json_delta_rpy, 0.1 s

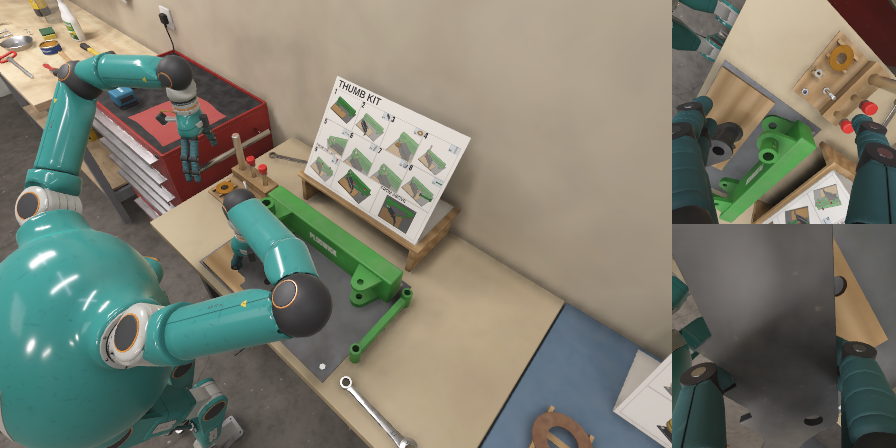R 346 -181 106, 0 -1 -100, 80 -61 1, 15, tips 0 -18 142, 12 10 143, -12 18 144. L 425 102 262, 0 0 -100, 83 56 0, 126, tips 0 75 145, 12 -74 147, -12 -74 147. Base. Camera 81 -682 900, 49 44 -75, 67 -74 0

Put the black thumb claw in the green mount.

{"right": {"position": {"x": 1.1, "y": 0.4, "z": -5.4}, "rotation": {"roll": 0.0, "pitch": -0.1, "yaw": 0.3}, "grip": 0.00}, "left": {"position": {"x": 0.2, "y": 0.8, "z": -14.7}, "grip": 0.92, "thumb": {"thumb_x": 0.0, "thumb_y": -6.0, "thumb_z": 0.0}, "index": {"index_x": 0.0, "index_y": 6.0, "index_z": 0.0}, "middle": {"middle_x": 0.0, "middle_y": 6.0, "middle_z": 0.0}}}
